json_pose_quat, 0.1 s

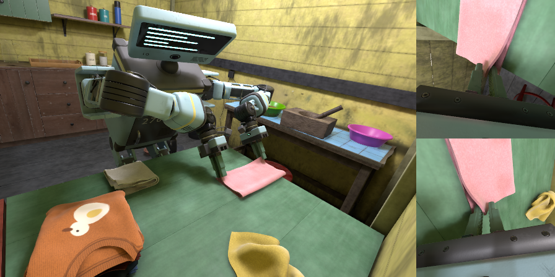R 499 17 811, 64 0 -77, 77 0 64, 13. L 499 255 810, 64 0 -77, -77 -1 -64, 14. Base. Camera 888 -439 1203, -66 63 -41, 65 75 12
{"right": {"position": [0.499, 0.017, 0.811], "rotation": [0.239, 0.666, 0.664, 0.241], "gripper": 0.013}, "left": {"position": [0.499, 0.255, 0.810], "rotation": [0.240, -0.667, 0.663, -0.242], "gripper": 0.014}, "base": [0.000, 0.000, 0.000]}

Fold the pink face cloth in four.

{"right": {"position": [0.495, 0.009, 0.815]}, "left": {"position": [0.495, 0.263, 0.814]}}
